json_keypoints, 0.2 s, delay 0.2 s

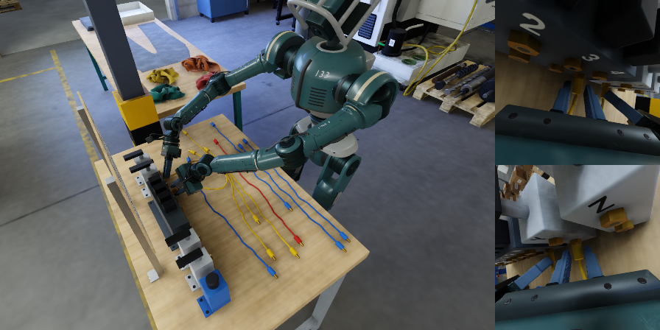R 652 -209 45, 51 47 -72, 1 -84 -54, 25. L 651 -112 43, 51 -46 -73, -1 -85 53, 25. Base. Camera 796 648 870, -38 -60 -70, -83 55 -2
{"right": {"points": [590.9, -265.3, 131.6, 651.8, -190.7, 56.6, 652.1, -228.3, 32.7]}, "left": {"points": [590.2, -56.6, 130.6, 650.7, -131.1, 55.1, 651.1, -93.4, 31.4]}, "base": [0.0, 0.0, 0.000]}

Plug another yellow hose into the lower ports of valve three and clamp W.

{"right": {"points": [548.0, -277.6, 169.7, 616.6, -214.6, 90.8, 612.1, -253.0, 68.8]}, "left": {"points": [548.8, -43.4, 169.2, 617.0, -106.5, 90.0, 612.7, -67.9, 68.1]}, "base": [-0.1, 0.0, 0.000]}
